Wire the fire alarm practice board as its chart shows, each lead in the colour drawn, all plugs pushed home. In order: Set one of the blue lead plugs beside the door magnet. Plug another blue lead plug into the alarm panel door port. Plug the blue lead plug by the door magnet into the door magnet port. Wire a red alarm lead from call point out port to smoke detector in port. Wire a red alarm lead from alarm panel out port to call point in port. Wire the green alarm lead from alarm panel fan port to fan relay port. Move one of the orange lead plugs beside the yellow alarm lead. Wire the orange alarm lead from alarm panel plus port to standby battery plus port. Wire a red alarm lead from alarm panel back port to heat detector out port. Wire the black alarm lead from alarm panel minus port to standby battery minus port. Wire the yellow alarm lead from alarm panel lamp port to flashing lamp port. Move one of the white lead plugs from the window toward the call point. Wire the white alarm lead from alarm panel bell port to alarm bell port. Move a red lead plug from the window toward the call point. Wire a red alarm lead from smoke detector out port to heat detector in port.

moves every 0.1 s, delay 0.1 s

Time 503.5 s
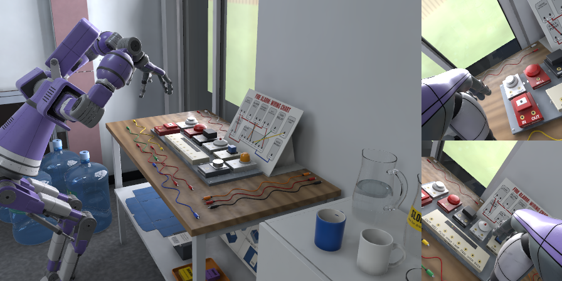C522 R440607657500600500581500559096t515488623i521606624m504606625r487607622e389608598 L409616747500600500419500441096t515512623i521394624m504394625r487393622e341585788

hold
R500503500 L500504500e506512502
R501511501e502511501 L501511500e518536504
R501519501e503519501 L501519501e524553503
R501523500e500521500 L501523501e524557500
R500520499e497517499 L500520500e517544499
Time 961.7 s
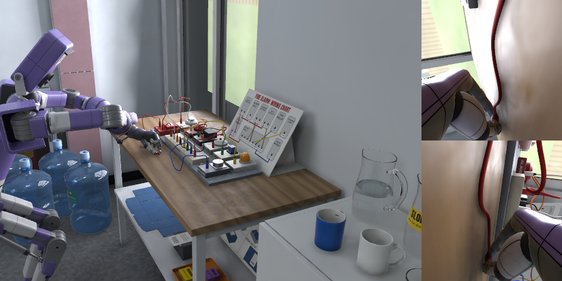C522 R435687694554550432579500562000t515537624i516559625m506544572r490541563e397629644 L382687794463550578410500457000t515464624i516441625m506456571r490460563e311647777

Rm500500497 Lt501494498i501506498m500500497r500499498
Rm500500497r500501497 Lt501493498i501507498m500500497r500499498
R497499498t501512496i502487495m500500497 L498500499t501490497i501510497m500500497r500499498
R492496496t502512496m500500497r500501497e500493499 L495496498t501488496i502512496m500500497r500499498
R485489492t502510497i502488496m500500497 L490489495t501490496i502511496m500500497r500499498
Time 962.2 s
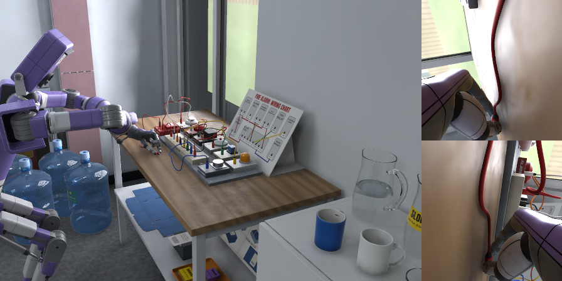C522 R434687694554550432579500562000t515537624i516559625m507544567r490542559e397629644 L381687793463550578410500457000t515464624i516442625m506456566r490459559e311647777

R477481489t501506498i501493498m500500497r500501498 L485480492t501494498i501506498m500499498r500499498
R475474487501501499500i501494498m500501498 L483473491500499499500t501496499i501505499
R478467489503502499500t500507498i501492498e499474492 L485467493499498497500t501494498i501505498e492484506
R486465492507505500500t501509497i502491497e497466495 L490465495497496494500t501492498i501507498
R494466495511508500500t501511497i502489497e495467494 L495467497494493491500t501491497i501508497
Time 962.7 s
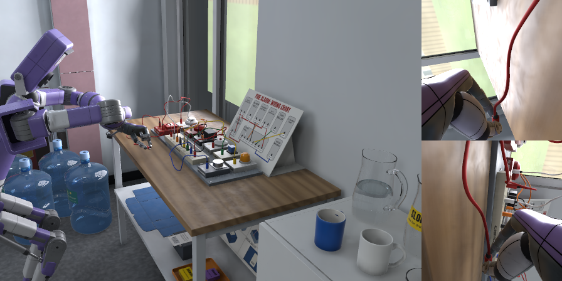C522 R423676688554551433579498561000t515537624i516559625m507545563r490543556e398620640 L374676790464551578410502457001t515464624i516442625m507455563r490458556e306642780

R500469498514510500500t501509497i501491497e494471495 L500470499492491489500t501493498i501507498r500499500
R502471499516511500500t500505498i500495498e494474493 L503471500492490487500t500495499i500505499
R503472499516511499500m500500501r500500501e496480490 L502472500493490486500m500500501r500500501
R503471499516511499500e498487488 L502471499493490486500
R503471499517512499500t501506499m500499501e499490488 L502471499492490486500t500494499i501507498r500501501e502489500
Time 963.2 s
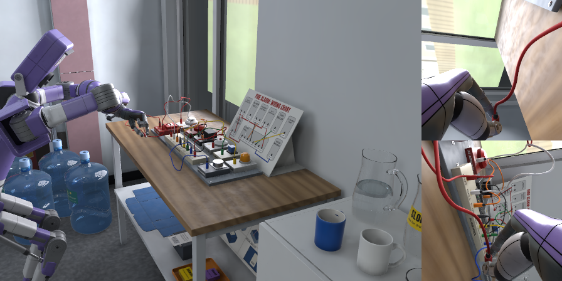C522 R422660687543567440588484545001t515536624i516559625m507545563r490543556e395606636 L374660788466568565419514443001t515464624i516441626m507455564r490457556e306636780

R503472498517512499500e499492488 L502472500492490486500e501482500
R503472498516511499500e499492488 L502472500492491486500e499477501
R503473498516510500500e498493489 L502472500492491486500e497478500
R503471498517511499500 L502471500492490485500e497478500
R503472498516511499500 L501472500492490485500e498480499
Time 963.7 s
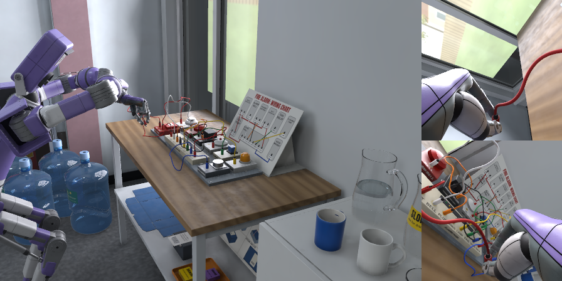C522 R423647687534582454594473521000t515537624i516559625m507544564r490543557e394601630 L375647788474583549434522428001t515464625i516442626m507455564r490458557e306627780

R503473498516511499500 L501472500492490486500e498480499
R503473498516510499500 L501473500492491486500e497482498
R504473498516511499500 L503473498492491486500e500483497
R507476497517511499500 L506476496492490486500e502484496
R514482497516510499500 L516482491492490486500e509485493
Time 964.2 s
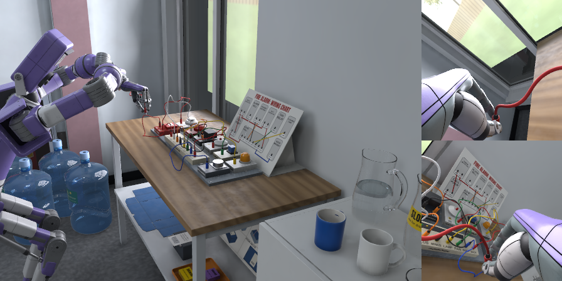C522 R425631687527593477595470490000t515537624i516559625m507544564r490543557e393597625 L377631787493595531458525413001t515464625i516442626m507455564r490458557e305617779

R523488496517511499500 L528487483492490485500e517481488
R530493495517511499500 L536493477493491486500t501492498i501507498m500500501e523477483
R534497495516510499500i501494499m500500501r500499501 L541496474493491486500t501491497i501509497m500501500e527481480
R537497494517511499500t501508497i501492498m500501500 L543497472492490485500t502490496i502510496m500500499r500499499e533491478
R536498495517511499500t501509497i501491497m500501499r500500499 L543497473492490485500t502489496i502512496e534497477
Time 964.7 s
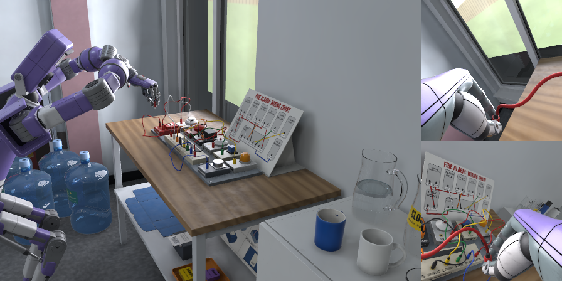C522 R437625685526596501590476463000t515537624i516559625m507544565r490542557e394599620 L393625777514597517480520404000t515464625i516442626m507456565r490458557e315606772

R536498495517511499500t501510496i502489496 L543498472492491486500t502487496i502512496m500499499
R535498495516510499500t501512496i502488496 L543498472492491486500t501486495i502513495r500500499
R535498495516510498500t501513495i502487495m500500499r500501499 L542498472492491485500i502514495m500500499
R535498495516511498500 L542498473493491485500
R529498496514509499500t502513496 L535499478494492488500
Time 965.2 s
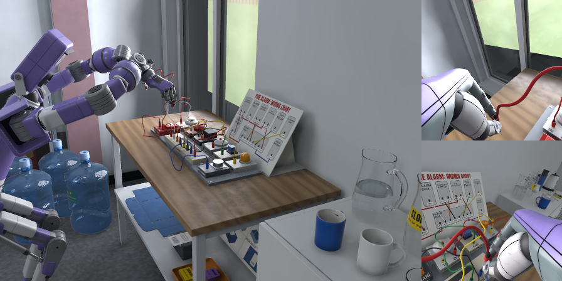C522 R457624684530592525580490440000t515537624i516558625m507545563r490543556e396604619 L417623761537592507502507400000t515463624i516442625m507455563r490457556e333607758

R521499497511506499500i502488496 L526499483495494491500
R512499498506504499500 L516499490497496494500
R505500499502502499500t501509497i501492497
Rt501505499i501495499 L501500499t502488496i502512496
Rm500500501r500499501 Lt501493498i501507498
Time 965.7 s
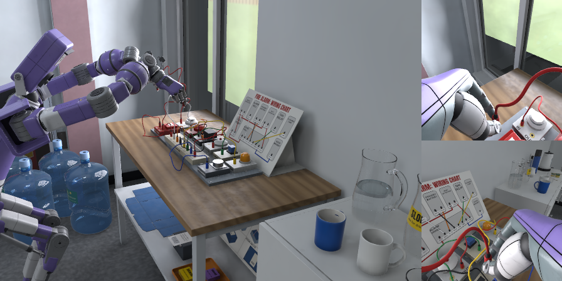C522 R467623683534587536573500431000t515537624i516559625m507545563r489543556e397607621 L429622754549587505512498401000t515463624i516442625m507455563r490457556e342607747

Lt501494498i501506498m500500501r500500501
Ri501494498m500500502r500499502
Lm500500502 B504500500
Lr500501501 B516500499
B532499499
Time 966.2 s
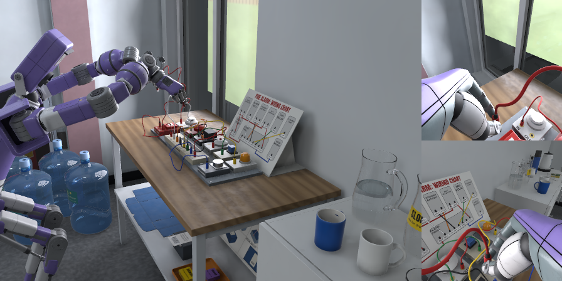C522 R467623683534587536573500431000t515537624i516559625m507545565r490542558e397607621 L429622754550587505512499401000t515464624i516442625m507455564r490457557e342608748

B545499498
R504503502500500501500 B552499498
B550499498
B540499498
B525499499
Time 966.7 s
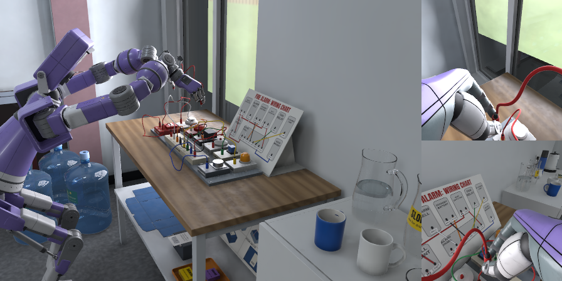C522 R488624692534587536572500431000t515537624i516559625m507545565r490542558e417607630 L451623763549587504511498401000t515464624i516442625m507455565r490458557e363608757

hold
hold
hold
hold
hold
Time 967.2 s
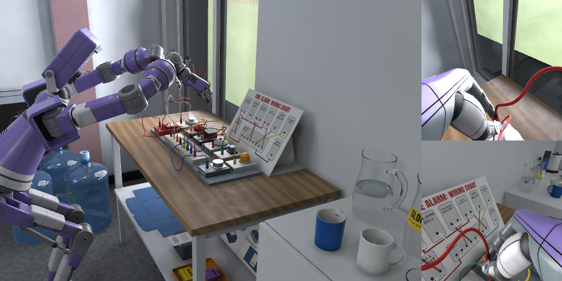C522 R493623694534587536572500431000t515537624i516559625m507545565r490542558e423607632 L456622765550587504511499401000t515464624i516442625m507455565r490458557e369607760

hold
hold
hold
hold
hold
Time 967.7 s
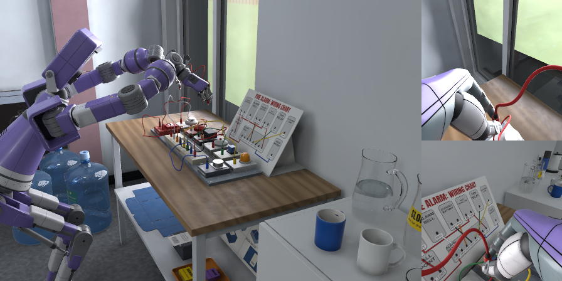C522 R493623694534587536572500431000t515537624i516559625m507545565r490542558e423607632 L456622765549587504511499401000t515464624i516442625m507455565r490458557e369607760

hold
R500511500t501507498 L500511500t501493498i501508498
R500524500t501508497i501493498r500500499 L500524500t501492498
R501537500t501509497i501492497m500500499r500501499 L501538500m500500499r500499499
R500546501 L500546501i501508497
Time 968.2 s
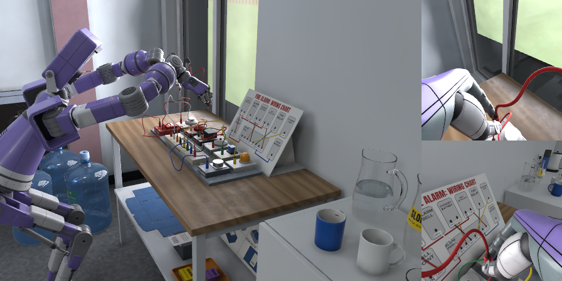C522 R493628694534587536572500431000t515537624i516559625m507545565r490542558e424609631 L456627765549587504511499401000t515464624i516442626m507455565r490458557e369610761

R500551500t501508498r500501499e504522490 L500551500e497526512
R500551500i501492498m500500499e503520492 L500551500m500500499e498524509
R500549499e503521493 L502549500e499524505
R500543500e502520496 L505543501
R500533500e501515497 L507533501
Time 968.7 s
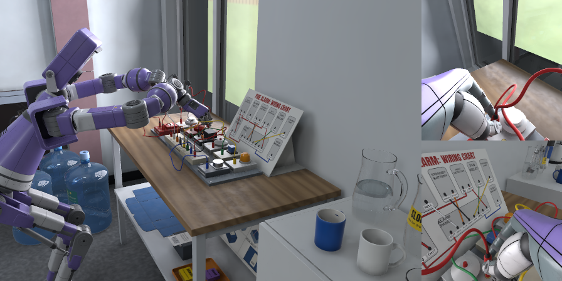C522 R494654694535587536572500431000t515537624i516559625m507545563r490543556e426621627 L457653765550587504511499401000t515464624i516442625m507455563r490457556e368624767

R500521500e500509497 L507521501
R500509500 L504509500
R500503500
hold
hold
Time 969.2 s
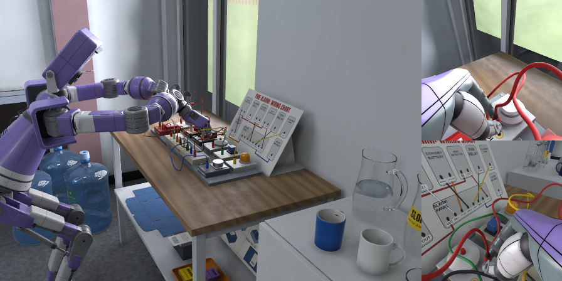C522 R494664694534587536572500431000t515537624i516559625m507545563r490543556e426625626 L460663765549587504511499401000t515464624i516442625m507455563r490457556e369629765

hold
R500505506501499500500t501509497i502490497 L501504501t501491497i502509497
R500510513502499499500 L502509503501500499500
R501513515502500499500 L504513503501500498500
R501513514 L504514502
R501512508 L503512500
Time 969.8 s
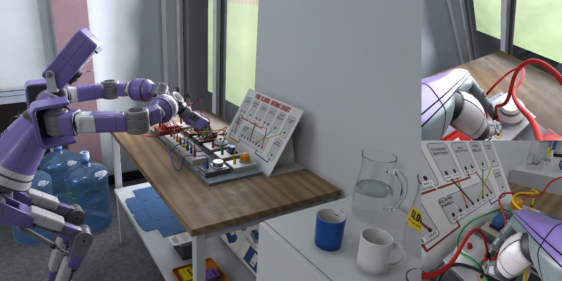C522 R494667698535586538573501431000t515537624i516559626m507545563r490543556e427628629 L460667766551586505511499401000t515464624i517442625m507455563r490457556e369631765

R500510503 L501510500
R500506500 L500505500
L500502500
hold
hold
hold
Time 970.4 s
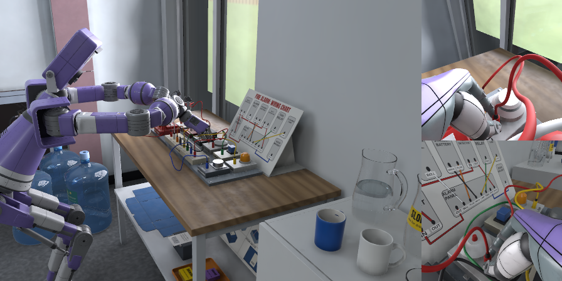C522 R494671700535586538573501431000t515537624i516559626m507545563r490543556e427630631 L461671766551586505511499401000t515464624i517442625m507455563r490457556e369634765

R500501500501500501500 L500500500500500501500
L500501500
R501502499500500501500 L500501499
R501503500 L500503500
R500504500 L500504500
R500504500 L500505500
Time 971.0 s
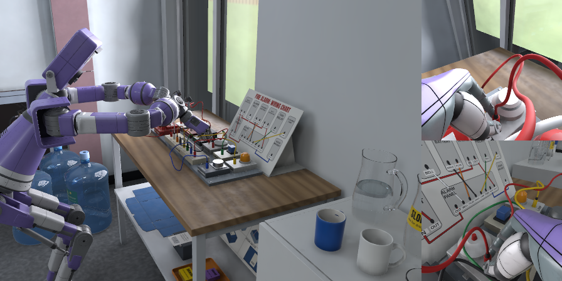C522 R494672700534586539573503431000t515537624i516559626m507545563r490543556e427630631 L461671766550586505511499401000t515464624i517442625m507455563r490457556e370634765

R500505500 L500505500
R500506500t501510497i501489497 L500506500t502490497i501510497r500500499
R500506501t501512496i502487496 L500506500t502488496i501512496
R500506500500500501500t501514495i502485495 Lt502486496i502514495
R500505501t501516494i502483493 Lt501484495i502516494
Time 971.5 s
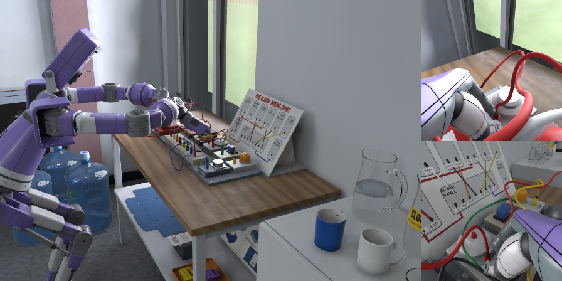C522 R494673700534586539573502431000t516537624i516558626m507545563r490543556e427631631 L461673766551586505511499401000t516464624i516442625m507455563r490457556e369635765

Rt501518493i502482492 Lt501483494i503518493
Rt502520493i504480492 Lt501481493i503520492
Rt502520492
Rt502522491i504478491 L501504500t501479492i504521491
R500506500501500499500t502523490i501477489 L500506500500500499500t501477491i504523490
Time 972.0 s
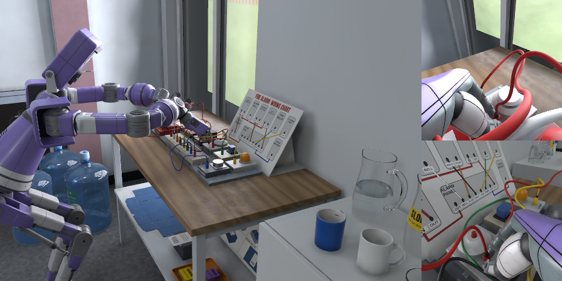C522 R494674700534586539573503431000t516538624i519558626m507545563r490543556e427631631 L461673766551586505511499401000t516463624i516443625m507455563r490457555e369635765

R500508500i503476489 L500508500t501477490
R500510500 L500510500500500499500
R500511501500500500500 L501511500
R500512501 L501512501
R501513501 L501513501
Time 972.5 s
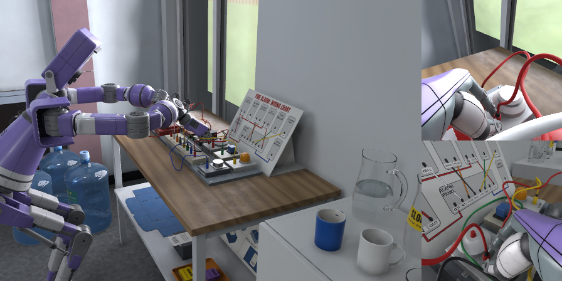C522 R494674700536584540573502431000t517538624i518558626m507545563r490543556e427632630 L461674766553585506511499401000t516462624i519443626m507455563r490457555e369636765

R501513501
L502510501
R501504502e500497502 L502504501e501496499
R501501501 L502500501t502478491i501524489
R501500501
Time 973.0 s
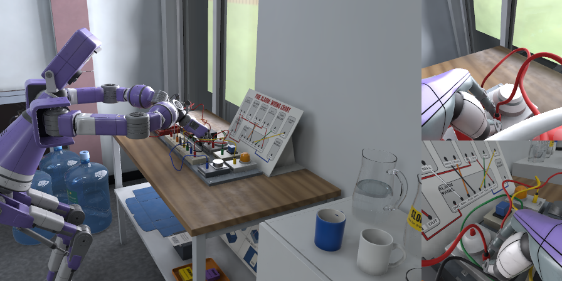C522 R494675700536584540573502431000t517538624i518558626m507545563r490543556e427632630 L461675766553585505511499401000t516462624i519443626m507455563r490457555e369636766

L501501500
R501501501
Rt501517494i501483493m500500499r500500499
Ri501482493 Lt503483494i501519492
R500500501t501512496i501487495m499499502r500499502 L501500500t501494498i500506498
R500498500t500502498i500497498m499499505r501497506 L500498500t501500500i501499500
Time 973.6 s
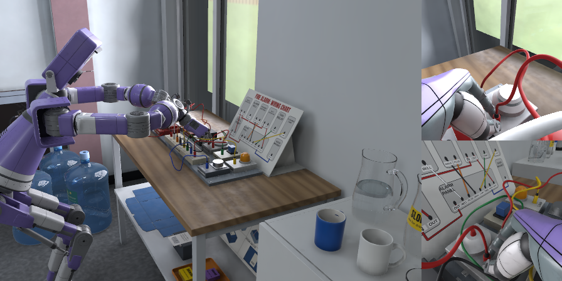C522 R494675700535585540573502431000t515538624i517558625m507545563r490543555e427631630 L461674766552585505511499401000t515462624i516443625m507455563r490457555e369635766

R497493498t500495500i499503500m500498508r500498506 L497493500t501501500i501499500
R494486496t500494500i499504500m500500508r500498507 L493486500t501502500i501499500
R490479495t500494501r500499505 L489479499t500502500i501498500
R487475494t500497500m500501503 L487474498t500503500i500497500m500500502r500501502
R483469497t500499500m500500502e499484493 L488468498t500503500i499498500m500501506r500501505
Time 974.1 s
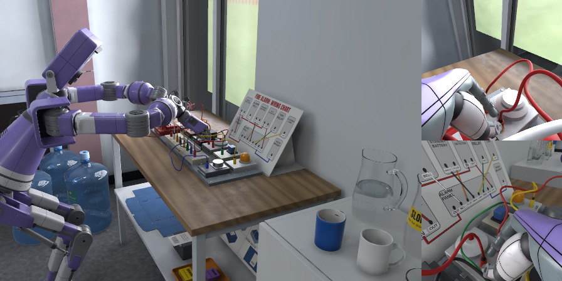C522 R492670699535585540572502431006t515532624i516562625m506544572r490540565e427629628 L458669766552585505511499401003t515465624i517440626m507455563r490457555e367633768

R480466500e498481494 L488464499m500502507r500501506
R479462501e498480497 L488459499i499500500r500501506
R481460501e498481500 L488459500i499500500m500501504r500501505
R484453499e497478500 L489454501r500501504e496488502
R486448498e496475501 L489450502m499500502e495473501
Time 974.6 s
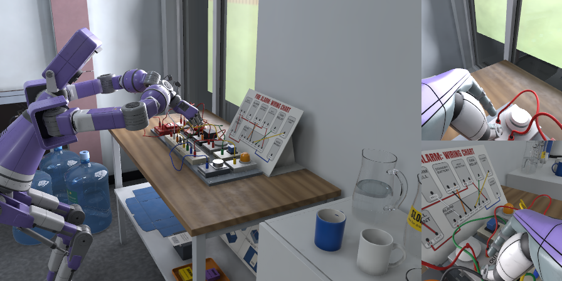C522 R482651698535585540572502431007t515531624i516563625m506543574r490540566e426620625 L452649765552585505511499401005t515468624i516438626m507457571r490459564e364624771

R488446496e495474502 L489450503m499499502e493466499
R490448496e494476503 L488451503e492469500
R492459497e495481503 L491462502
R495474498e496486502 L495474502
R498487499e498493502 L498488501
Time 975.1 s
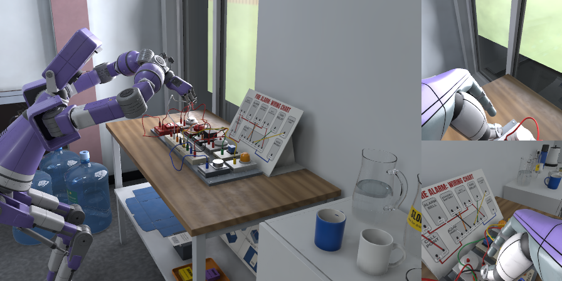C522 R475624696535585540573503431007t515531624i516563625m506543574r490540566e423608625 L446624766552585505511499401006t515468624i516438626m506457574r490460566e361610771

Le497493500
hold
hold
hold
hold
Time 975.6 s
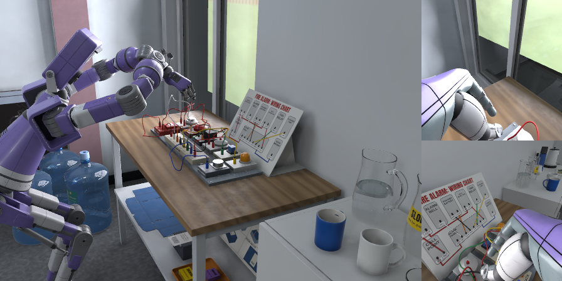C522 R475621696535585540573503431007t515531624i516563625m506543574r490540566e422606626 L445621767552585505511499401006t515468624i516438626m506457574r490460566e360607770

hold
R501501500
hold
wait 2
R496498495t500494500i499506500 L493498500t500506500i500495499
R490497489t500488500i499511500 L485497499t500511500i500489499e488490508
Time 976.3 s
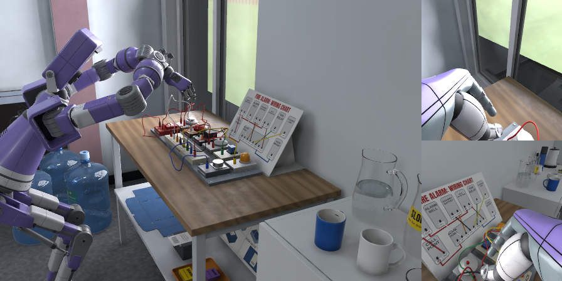C522 R475621696535585540573503431007t515531624i516563625m506543574r490540566e422606626 L445621767552585505511499401006t515468624i516438626m506457574r490460566e360607770

R482494479t500484500i499516500 L474494499t500516500i499484500e478482513
R477492472t500488500i500512500 L464492498t500513500i499487500e473485517
R473492467 L457491498e472492519
R471492466 L456491498i500497500e472491516
R471491466 L455491498e468488515
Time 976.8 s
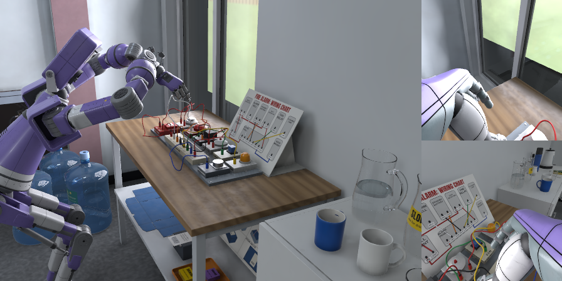C522 R465618684536584540573502431032t515514624i515580625m506544574r490540566e420606614 L430618766553585506511499401032t515485624i515421625m506457574r490460566e349601778

R472491466 L455491497t500501500e469490513
R473491467 L457491497e470490511
R475492469e484495472 L461492498e470488508
R480494476e485493477 L470494499e475490505
R487497485e489495486 L480496499e484493502
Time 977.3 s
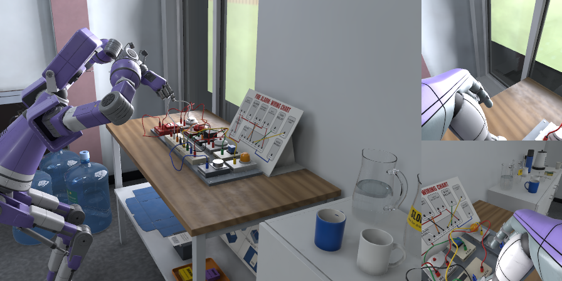C522 R451614667536584540573502431033t515513624i515580625m506544574r490540566e413605597 L407613765553585506511500401034t515487624i515420625m506457574r490460566e332596784

R495499493 L491498500
R499499498
L500500500
hold
hold
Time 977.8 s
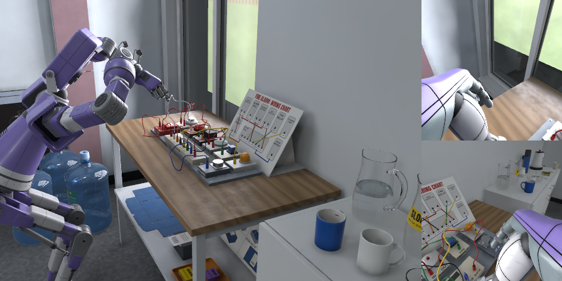C522 R447613662535585540572503431033t515513624i515580625m506544574r490540566e410604593 L402613764552585505511499401034t515487624i515420625m506457574r490460566e328594785

hold
hold
hold
hold
hold
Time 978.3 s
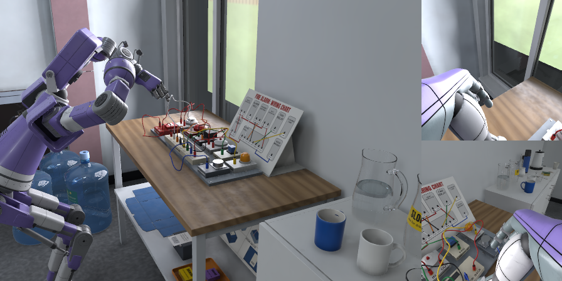C522 R447613663535585540573503431033t515513624i515580625m506544574r490540566e410604593 L402612764552585505511499401034t515487624i515420625m506457574r490460566e328594785

hold
hold
hold
hold
hold
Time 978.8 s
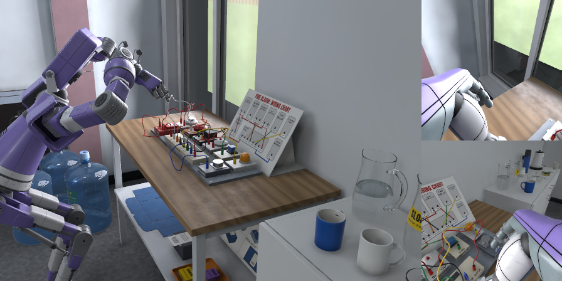C522 R447613663535585540573503431033t515513624i515580625m506544574r490540566e410604593 L402612764552585505511499401034t515487624i515420625m506457574r490460566e328594785

done
